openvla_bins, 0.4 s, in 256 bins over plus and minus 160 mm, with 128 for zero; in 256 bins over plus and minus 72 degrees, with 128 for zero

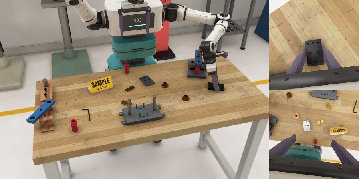R 1 -306 1499, 2 80 59, -97 15 -18, 128. L 474 -23 1632, 35 79 50, -20 58 -79, 57. Base. Camera 976, -1 -80 -59

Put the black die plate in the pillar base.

128 128 128 128 128 128 255 109 114 106 129 133 132 102 128 128 128
